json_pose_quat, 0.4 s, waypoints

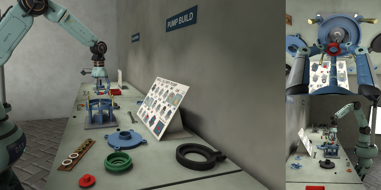R 431 261 1046, 0 0 -100, 42 91 0, 37, tips 0 -26 146, 24 13 146, -22 14 146. Base. Camera 496 -796 1258, 17 96 -22, 98 -17 1
{"arm": {"position": [0.431, 0.261, 1.046], "rotation": [0.000, -0.214, -0.977, -0.001], "gripper": 0.037, "thumb": [0.000, -0.026, 0.146], "index": [0.024, 0.013, 0.146], "middle": [-0.022, 0.014, 0.146]}, "base": [0.000, 0.000, 0.000]}

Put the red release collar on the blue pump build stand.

{"arm": {"position": [0.430, 0.277, 1.013], "rotation": [0.001, -0.209, -0.978, -0.003], "gripper": 0.022, "thumb": [0.000, -0.017, 0.142], "index": [0.010, 0.006, 0.140], "middle": [-0.009, 0.007, 0.141]}}
